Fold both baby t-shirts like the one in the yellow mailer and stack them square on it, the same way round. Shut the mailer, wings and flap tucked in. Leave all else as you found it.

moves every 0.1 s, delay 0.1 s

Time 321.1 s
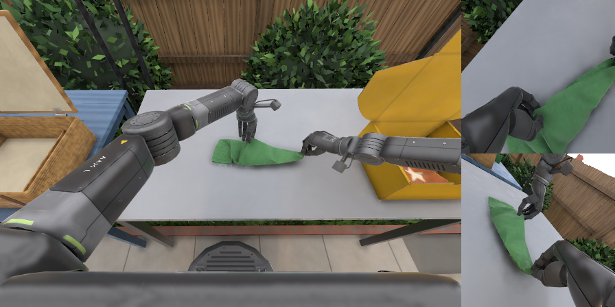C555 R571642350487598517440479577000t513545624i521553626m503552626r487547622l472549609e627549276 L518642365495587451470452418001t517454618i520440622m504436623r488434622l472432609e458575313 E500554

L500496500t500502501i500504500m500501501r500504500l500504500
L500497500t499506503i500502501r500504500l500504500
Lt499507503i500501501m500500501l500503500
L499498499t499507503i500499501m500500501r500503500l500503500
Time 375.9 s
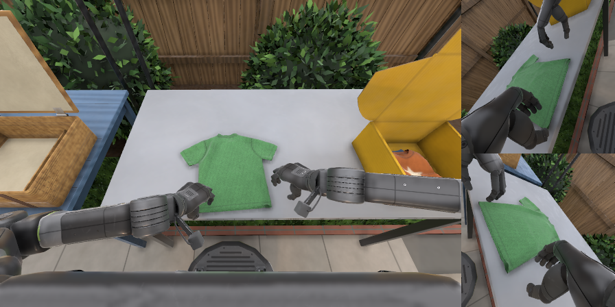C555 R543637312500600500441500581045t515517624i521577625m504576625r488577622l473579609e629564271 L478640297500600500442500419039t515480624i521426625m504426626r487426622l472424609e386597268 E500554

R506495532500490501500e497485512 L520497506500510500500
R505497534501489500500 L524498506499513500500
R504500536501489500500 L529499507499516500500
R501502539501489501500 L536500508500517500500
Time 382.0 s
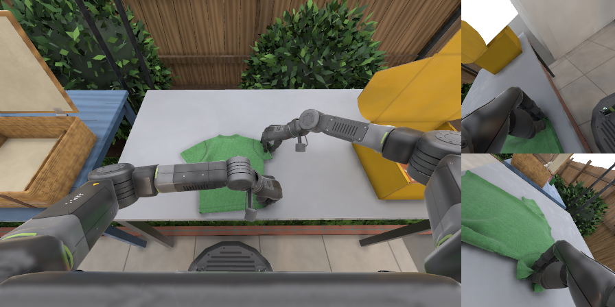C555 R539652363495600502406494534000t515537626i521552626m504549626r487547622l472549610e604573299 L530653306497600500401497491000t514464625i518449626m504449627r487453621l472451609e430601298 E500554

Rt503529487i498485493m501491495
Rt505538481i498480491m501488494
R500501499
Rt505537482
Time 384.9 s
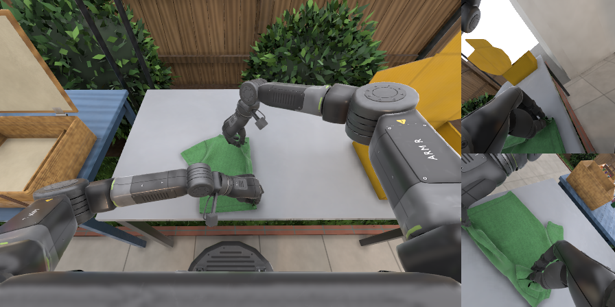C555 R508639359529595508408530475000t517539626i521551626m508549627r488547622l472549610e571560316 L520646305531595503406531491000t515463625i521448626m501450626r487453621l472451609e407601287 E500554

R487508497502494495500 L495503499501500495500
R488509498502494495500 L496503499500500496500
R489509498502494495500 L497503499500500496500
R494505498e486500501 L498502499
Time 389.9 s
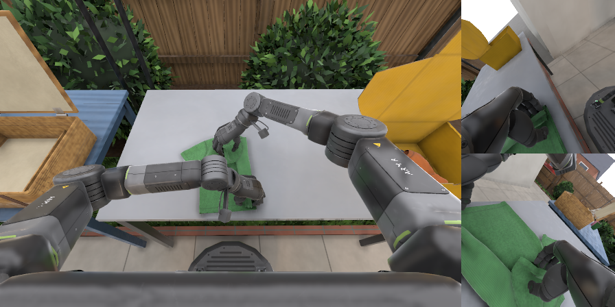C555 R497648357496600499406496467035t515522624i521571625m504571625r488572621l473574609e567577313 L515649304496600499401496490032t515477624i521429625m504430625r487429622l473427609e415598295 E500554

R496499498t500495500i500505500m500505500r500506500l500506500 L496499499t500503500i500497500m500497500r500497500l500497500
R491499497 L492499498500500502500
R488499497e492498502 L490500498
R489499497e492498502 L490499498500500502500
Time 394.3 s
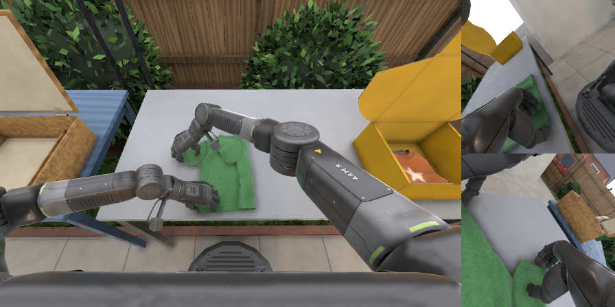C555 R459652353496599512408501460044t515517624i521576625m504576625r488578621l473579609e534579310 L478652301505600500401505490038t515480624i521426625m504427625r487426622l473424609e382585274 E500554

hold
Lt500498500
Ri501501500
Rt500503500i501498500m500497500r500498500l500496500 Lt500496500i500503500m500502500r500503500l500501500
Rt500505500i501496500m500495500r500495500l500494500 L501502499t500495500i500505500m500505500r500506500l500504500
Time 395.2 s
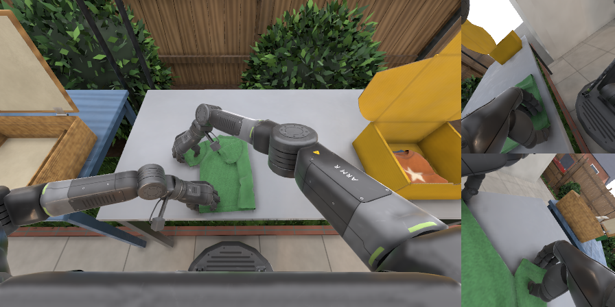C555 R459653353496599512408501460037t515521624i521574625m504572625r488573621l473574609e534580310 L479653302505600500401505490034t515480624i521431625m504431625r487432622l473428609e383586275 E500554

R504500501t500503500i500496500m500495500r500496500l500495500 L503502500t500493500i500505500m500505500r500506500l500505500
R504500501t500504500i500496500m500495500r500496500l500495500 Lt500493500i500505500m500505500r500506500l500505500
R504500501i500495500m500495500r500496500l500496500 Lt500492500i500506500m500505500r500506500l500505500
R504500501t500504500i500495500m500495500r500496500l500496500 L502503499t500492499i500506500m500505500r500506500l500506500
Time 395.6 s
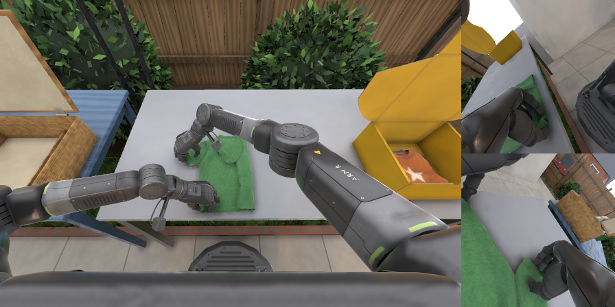C555 R460653353496599512408501460028t515525624i521570625m504566625r488568621l473567609e534580310 L479652302505600500401505491026t515478625i521437626m504437625r487439622l472433610e383586276 E500554

R504500501t500504500i500495500m500495500r500496500l500496500 L503503499t500491499i500506500m500505500r500506500l500506500
R504500501t500504500i500495500m500495500r500496500l500496500 L503503499t500491499i500506500m500505500r500506499l500506500
R504500501t500504500i500495500m500495500r500496500l500496500 L503502499t500493500i500506500m500505500r500506499l500506500
R504500501t500504500i500495500m500495500r500496500l500496500 L502502499t500494500i500507499m500505500r500506500l500506500
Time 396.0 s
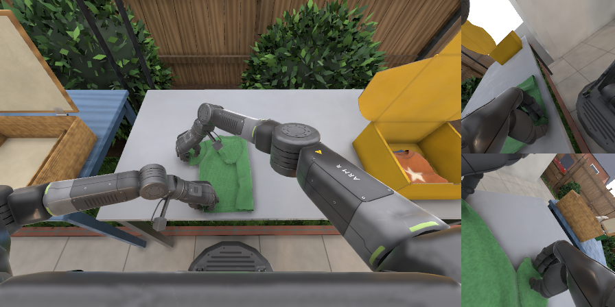C555 R461653354496599512408501460017t515529624i521565625m504559625r488563621l473561609e535580310 L480653302505600500401505491012t515471625i521444626m504444625r487447622l472441610e383586276 E500554

R504501501t500504500i500494500m500495500r500496500l500496500 L502502499t500494500i500507499m500505500l500506500
Rt500505500i500494500m500495500r500496500l500496500 Lt500492500m500505500l500506500
Rt500505500i500494500m500495500r500496500l500496500 Lt500491499m500505500
R503501500t500505500i500494500m500494500r500496500l500496500 Lt500490499m500504500
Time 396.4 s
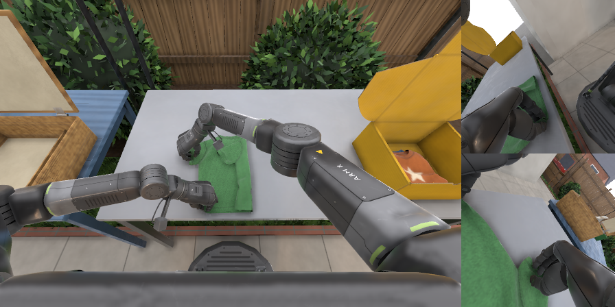C555 R461653354496599512408501460009t515533624i521560626m504554626r488558621l473557609e535580310 L480652302505600501401505491003t515467625i521450625m504449626r487453622l472448610e384586276 E500554

Rt500505500i500493500r500495500l500496500 Lt501488497i499505499m500502499
Rt501506500i500493499r500495500l500495500 Lt502475491i499511495m501505496
Rt501507499i500492498m500497499r500495500 Lt504464484i498518492m501509495
Rt501508499r500495500 Lt505462482i497520491m501510495
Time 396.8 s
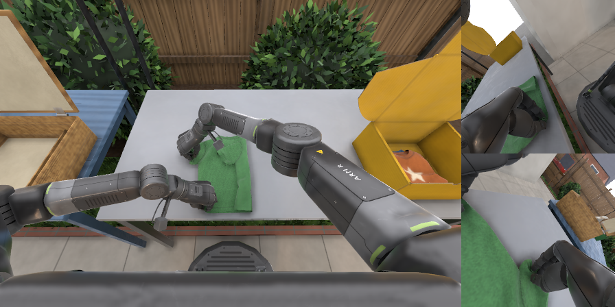C555 R461653354496599512408501460000t514536625i521553626m504549626r488552622l472551609e536580310 L480652302505600501401505491000t514465626i522450625m504451626r487453622l472451610e384587276 E500554

Rt502516495i499490497m501494497r500496500
Rt503527488i498484493m501491495
Rt505536481i497479490m501488493
Rt505537482
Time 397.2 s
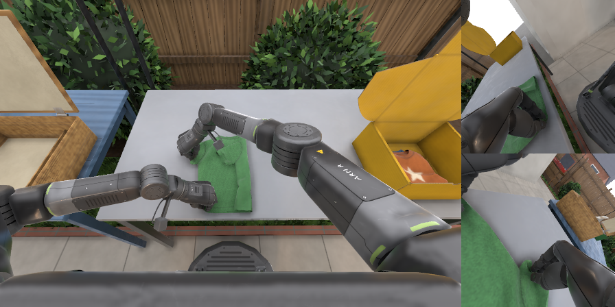C555 R461652354496599512408501460000t515538625i523550626m504549627r488547622l472549609e536580310 L481652302505600501401505491000t514464625i521451625m505451626r487453622l472451610e384587276 E500554

Ri495483492
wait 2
Rt504535482i497481491
R502499500 L500502500
R502494500500501500500 L500500500500500502500
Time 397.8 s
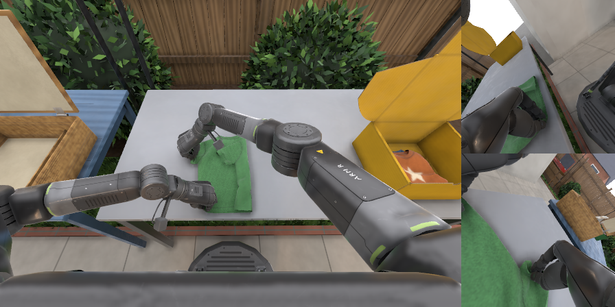C555 R461652354496599512408501460000t515539625i522550625m508550627r488547622l472549609e536580310 L481652302505600501401505491000t514464625i521451625m505451626r487453622l472451610e384587276 E500554

R503489500499502500500 L501498500500500503500
R503485500499503500500 L502496499500500504500
R504484500499503501500 L502494499500500504500
R504484499499503501500 L502494498500501504500
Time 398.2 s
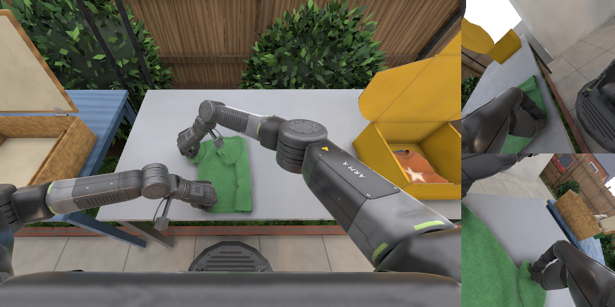C555 R462649354497599511407501463000t515539625i522550626m508550627r488547622l472549609e539578311 L480652301502600500400502491000t514463625i521451625m505451626r487453622l472451610e384587277 E500554

R506485499499503501500 L502495499499501504500
R507485499499504501500 L502495499499500505500
R509485500498505502500 L502495499500500505500
R513485500497506503500e524492504 L503495499500500505500
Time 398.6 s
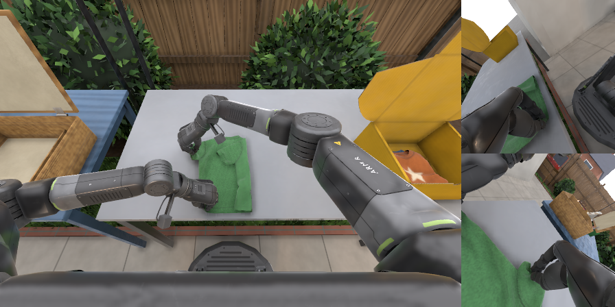C555 R464643354496599510406500467000t515539625i522550626m508550627r488547622l472549609e546575314 L481650301496600499400496491000t514463625i521451625m505451626r487453622l472451610e386587279 E500554

R517485500497508505500 L504495499500500505500
R521485500497509506500 L504495499500500505500
R523487500496508506500 L504496500499500506500
R524490501496508505500 L505497499499500506500
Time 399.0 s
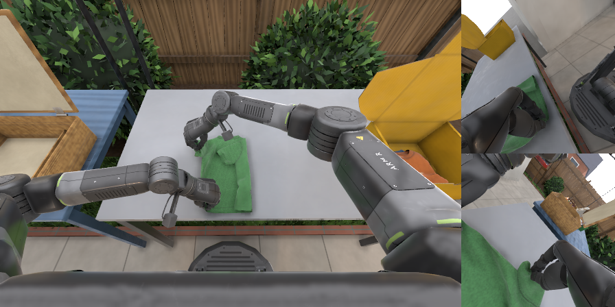C555 R469638354492599507403494476000t515539625i522550626m508550627r488547622l472549609e558573315 L481648301490599500401490491000t514464625i521451625m505451626r487453622l472451610e389587282 E500554

R524495501496509506500 L505498499500500506500
R524498500497510507500 L505499499500500506500
R523501500497510507500e530506492 L505499500500500506500
R522503500497509507500 L505499500499500506500
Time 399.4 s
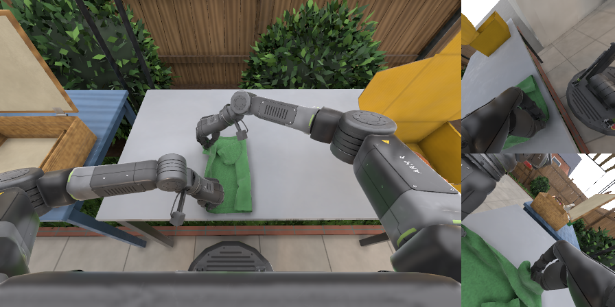C555 R478634355484599503402484489000t515539625i522550626m508550627r488547622l472549609e571575313 L482647301481598499402481491000t514464625i521451625m505451626r487453622l472451610e393588287 E500554

R521504500498509507500m497487493 L505500499499500506500
R520505500498509507500 L505500499500500506500
R518505500498508507500 L504500499500500506500
R516506500499506506500t505534483 L503500499499500506500
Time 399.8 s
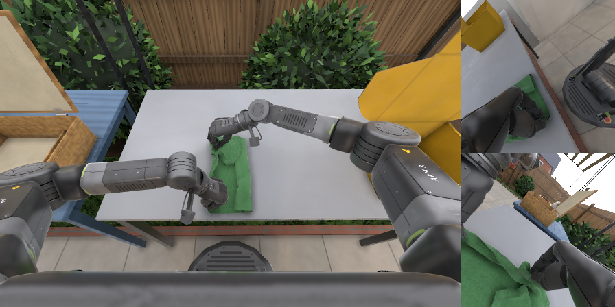C555 R487636355474597503403474504000t514540625i521550626m504550627r488547622l472549609e583578308 L484648301473596497404473492000t514463625i521451625m505451626r487453622l472451610e398589291 E500554

R515507500500506505500 L503501499499500506500e511498510
R514509500501506504500 L503501500500500505500
R513509499501505505500 L503501500500500504500
R512509499501505505500 L503502499500500504500
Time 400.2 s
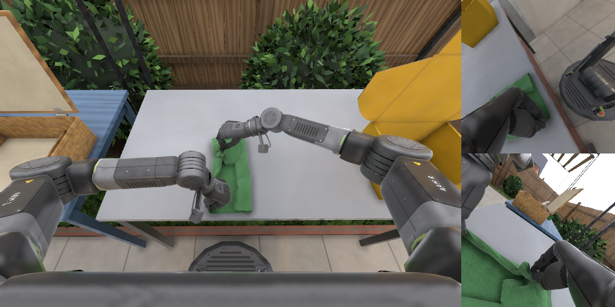C555 R494640356466594505407466514000t514541624i521551626m502547626r488547622l472549609e589583303 L485648302464593497407464492000t514463625i521451625m505451626r487453622l472451610e403589295 E500554

R511508499501505504500 L502502499500500504500
hold
hold
hold
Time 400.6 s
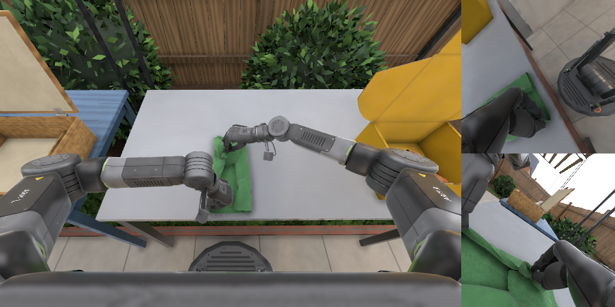C555 R498643356461592508410461519000t514541624i521551626m502547626r488547622l472549609e592588299 L485649302459591497409459492000t514463625i521451625m505451626r487453622l472451610e406589296 E500554

L500499499
hold
hold
hold
R499499499
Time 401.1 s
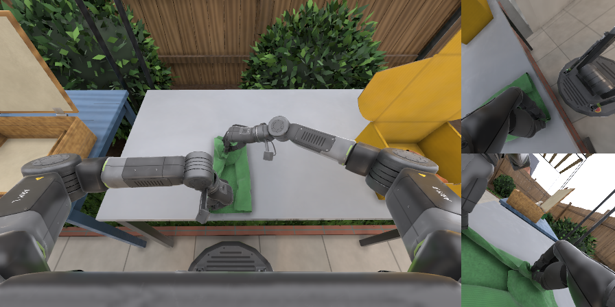C555 R498643356462592508410461519000t514541624i521551626m502547626r488547622l472549609e592588299 L485649301460591497409459492000t514463625i521451625m505451626r487453622l472451610e406589296 E500554

hold
hold
hold
R494497499500498498500
R488494499499497495500e490487514
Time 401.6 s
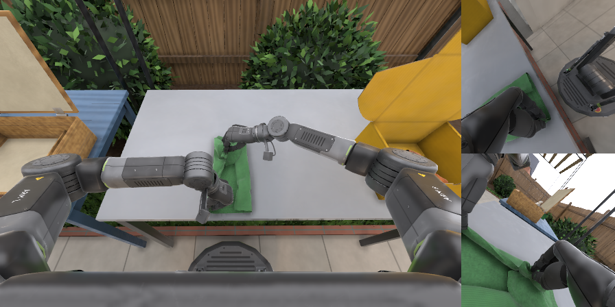C555 R497643356462592508410461519000t514541624i521551626m502547626r488547622l472549609e592588299 L486649301460591497409459492000t514463625i521451625m505451626r487453622l472451610e406589296 E500554

R483493499499496494500e486483517
R482494499499496494500
R482495499499495494500
R481496498499495493500
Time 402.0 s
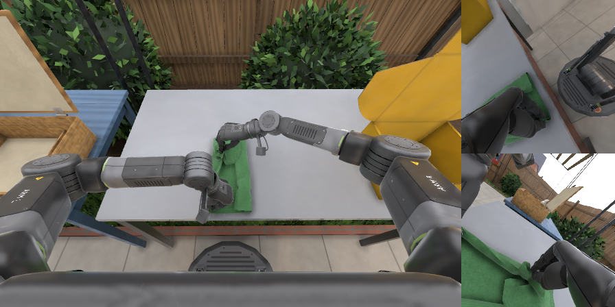C555 R492641356467594505407467515000t514541624i521551626m502547626r488547622l472549609e587582305 L485649301460591497409459492000t514463625i521451625m505451626r487453622l472451610e406589296 E500554

R478498498499494493500 L500499499
R477500498500493493500
R482501498500494495500
R491501499500497497500
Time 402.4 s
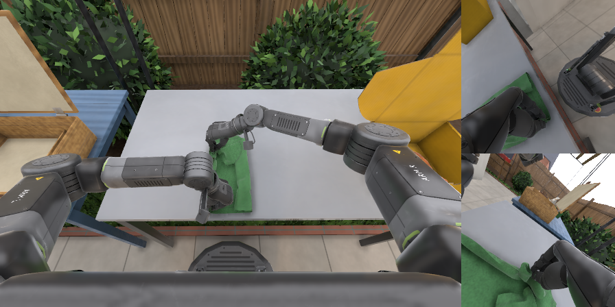C555 R483641355478597501403478507000t514542624i521551626m502547626r488547622l472549609e576579310 L485649301460591497409459492000t514463625i521451625m505451626r487453622l472451610e406589296 E500554

R504501500501501502500
R515501500501504506500
R520502499501506508500
R519501499501505508500e522510489
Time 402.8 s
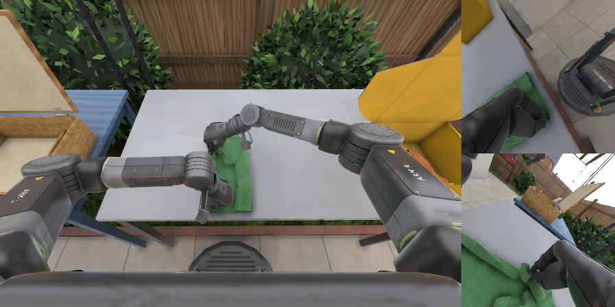C555 R483642355476597502403476507000t514542624i521551626m502547626r488547622l472549609e577580309 L486649301460591497409460492000t514463625i521451625m505451626r487453622l472451610e406589296 E500554

R515503499500505507500
R512505500500504507500t505524487m502493496
R511507499501504507500
R510506499501504505500
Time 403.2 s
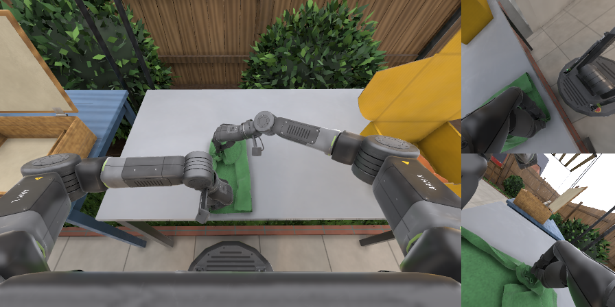C555 R489643355467594504406467513000t513549622i521548625m503546625r488547622l472549609e585585304 L485649301460591497409459492000t514463625i521451625m505451626r487453622l472451610e406589296 E500554

R507503499501503503500
R502500499
hold
hold
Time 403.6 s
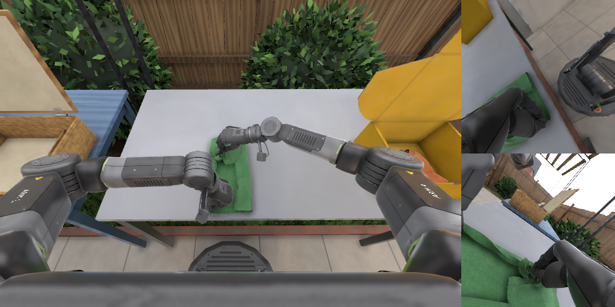C555 R492645355461592507409461516000t513549622i521548625m503546625r488547622l472549609e587589301 L485649301460591497409459492000t514463625i521451625m505451626r487453622l472451610e406589297 E500554

hold
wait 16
R503500499499499497500t505520489i498486493m502494496r500502500l500501501 L501500499500500496500t505466484i498517492m500508495r500498500l500499500
R506500499499499494500t503504497i500501500m500505500r499510501l497509501 L501500499501500491500t503483492i499501499m499497498r499490501l499493501
R507500500499499493500t502481503i500515501m499520503r499520501l499517501 L501500500501500489500t502504498i500485501m500484499r499481500l499482501
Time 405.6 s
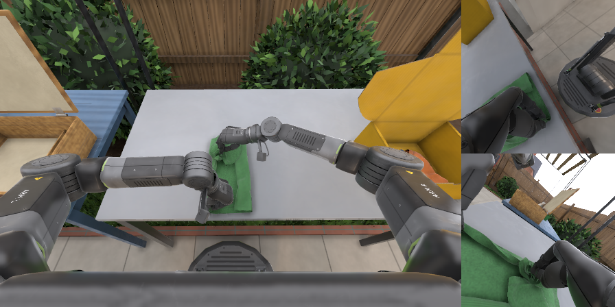C555 R492645355463593507409462516000t513549622i521548625m504547625r488547622l472549609e587588301 L486649301462592497408461492000t514463625i521451625m504451626r487453622l472451610e405589296 E500554

R507500499499499493500t501474503i501521501m499524503r500522500l500519500 L502500500501500489500t502514499i500480500m501481500r499479500l500480500
R506499499499499493500t501473504i500514500m500518502 L502499499501500489500t501519501i500481499m501483500r501485500l501486499
R506499499499499493500i499512500m501510498r501508499l501507499 L502499499501500489500t500514501i500489499r501492499
R506499500499499492500l501506499 L502499499501500489500t500505500l501496499
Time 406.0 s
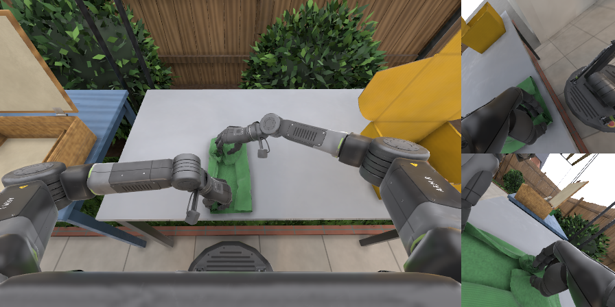C555 R496646355472596505405472515024t515528625i522566626m503568628r487569622l472568610e588583304 L487649302477597498403477492025t515473624i521433626m504433625r486432622l472431610e399590291 E500554

R505499500499498491500 L503500499501500490500i500501500
R504499499499498490500e493482511 L503499500501500490500t500499500i500501500
R504499499498498490500e492482511 L503499500501500491500l500499500
R503498500499498491500e491485509 L503499499501500491500
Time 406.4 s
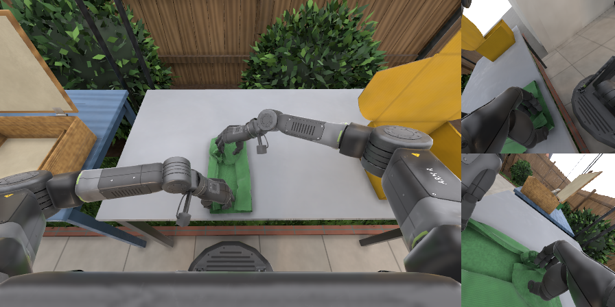C555 R498646355483598503402483514034t515523625i521571626m504572625r488572621l472574609e586577308 L489650302490599499401490491034t515478624i521429625m504429625r487429621l472428609e394590285 E500554

R503498500499498491500 L503499498501500490500
R502498499499497491500 L503498499501500490500
R502499499499497491500 L502498499501500491500
R502499499499499494500
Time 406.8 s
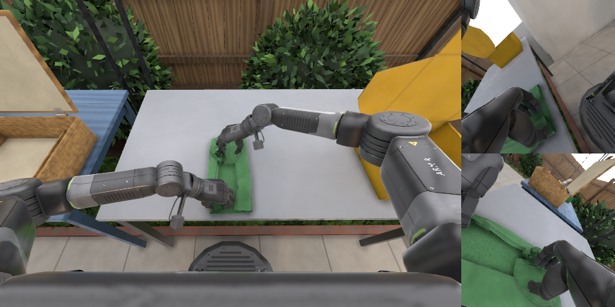C555 R500646356496600501401496511034t515522625i521571626m504572625r488572621l472574609e582572311 L490650302504600500400504491033t515477624i521430625m504429625r487429621l472427609e390591281 E500554

L501499500500500498500
L501499500
hold
R500498499 L501499499
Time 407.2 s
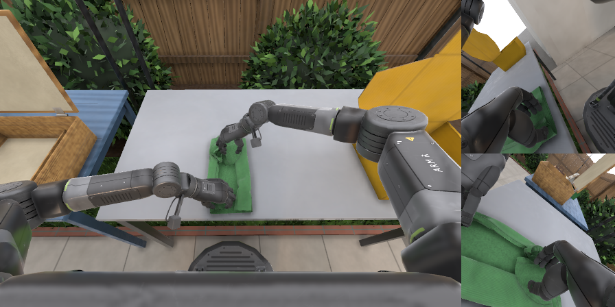C555 R501646356503600499400503509034t515522625i521571626m504572625r488572621l472574609e581570312 L491649302511599501401511492033t515477624i521430625m504429625r487429621l472427609e389590280 E500554

R501491499500499501500 L504500499500500501500
R501484500500498502500 L507500500500500503500
R502481500501497502500 L508500501500500504500
R501483500501497502500 L509500501500500504500
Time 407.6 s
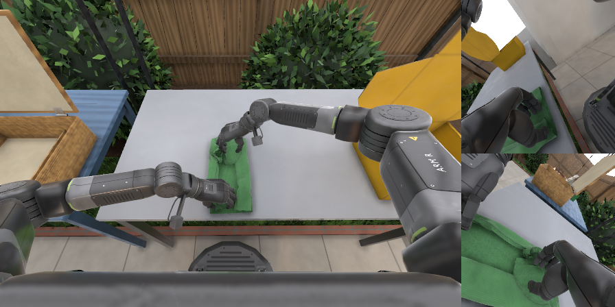C555 R501644355502600499400502508034t515522625i521571626m504572625r488572621l472574609e582569312 L492649302510600501401510492033t515477624i521430625m504429625r487429621l472427609e391591281 E500554

R497486499500497500500 L506501500500500504500
R493489498 L504501499500500504500
R485492497500498498500 L503502499500500504500
R480493495500497497500e481492508 L503502499500500504500
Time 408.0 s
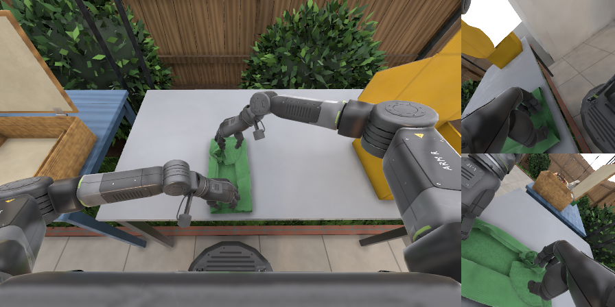C555 R499637356501600500400501504034t515522625i521571626m504572625r488572621l472574609e582567312 L494650303503600500400503491033t515477624i521430625m504429625r487429621l472427609e394593284 E500554

R476494495500497497500e478491508 L502503499499500504500
R475495495500497498500 L501503499500500504500
R474497494500498498500 L501503499500500503500t500499500m500499500r500501500l500502500
R477498495500499498500 L501502499500500503500t500495499i500502500m500501500r500505500l500504500
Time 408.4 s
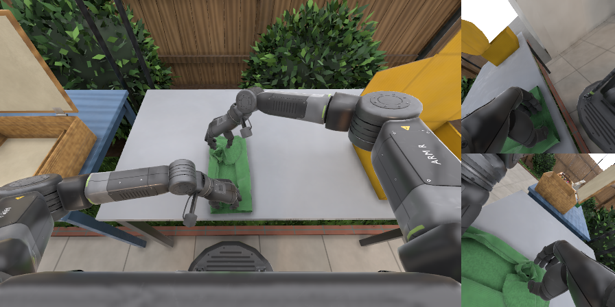C555 R490635354505600500400505500034t515522625i521571626m504572625r488572621l472574609e573564315 L495652302497600500400497492033t515477624i521430625m504429625r487429621l472427609e397594286 E500554

R486498496 L501501499t500491499i500504500m500502500l500504500
R495499498 Lt501490498i500504499
Lt500494499m500502500r500502500l500502500
Lt500498500i500502500r500503500l500503500
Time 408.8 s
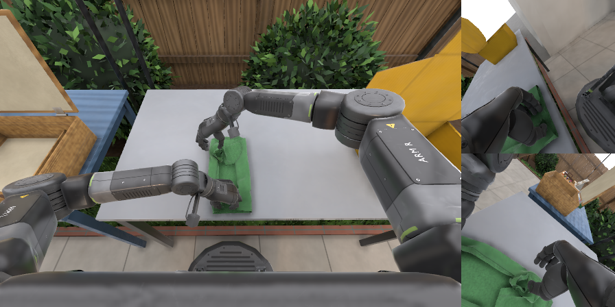C555 R484635353507600500400507499034t515522625i521571626m504572625r488572621l472574609e568564317 L496652302495600500400495492023t515470623i521433625m504430625r487433621l472431609e399594287 E500554

Lt500502501i500500501
Lt500503501
R501501499501500498500t500496500i500504500m500503500r500504500l500503500 Lt500503501r500502500l500502500
R500504499502501493500 Lm500501500
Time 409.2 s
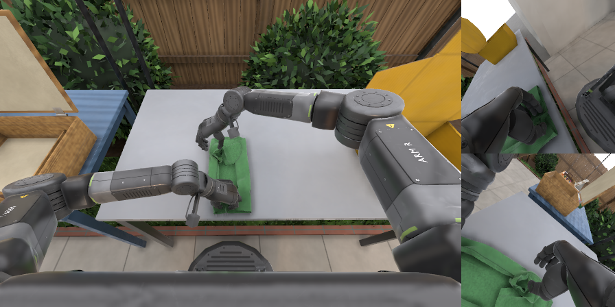C555 R484635353507600500400507499034t515522625i521572626m504572625r488572621l472574609e567564317 L495652302495600500400495492021t515469623i521434625m504432625r487436621l472434609e398594287 E500554

R500506499502502490500
R500507499502502489500 Lt500502500
R501508499503503489500 Ll500501500
R501508499503503489500e479490503
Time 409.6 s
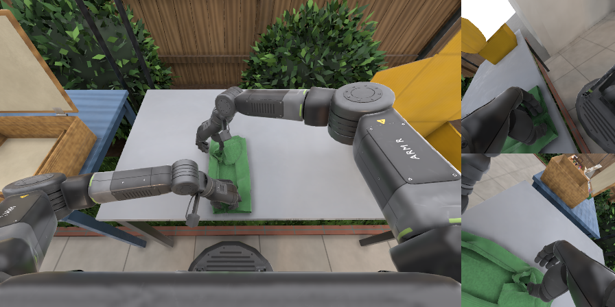C555 R484638353521598502402521502041t515519625i521575626m504575625r488576621l472577609e562561318 L496652302495600500400495492023t515471624i521434625m504432625r487438621l472435609e399594287 E500554

R501509499502502490500
R501510499501501493500
R503511498500500495500
R504509499500500495500
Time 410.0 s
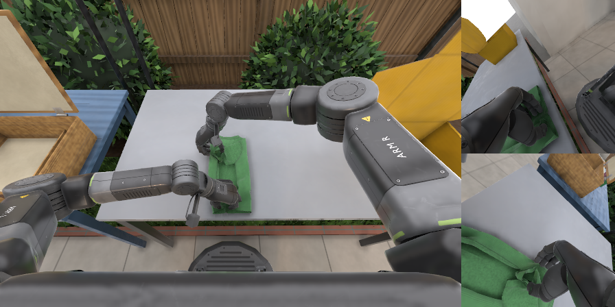C555 R485643353533594504406533505041t515519625i521575626m504575625r488576621l472577609e555559318 L496652302495600500400495492024t515472624i521434625m504432625r487438621l472436609e399594287 E500554

R505506499
R507502499500499498500
R509499500500498499500
R510498500500498500500
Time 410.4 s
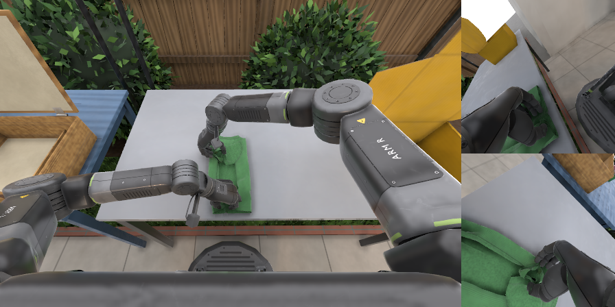C555 R487645353538593504407538504041t515519625i521575626m504575625r488576621l472577609e554560318 L496652302495600500400495492024t515472624i521434625m504432625r487438621l472436609e399594287 E500554

R511498500500498501500
R512498499500497500500
R514497499500497500500
R514496499500497500500
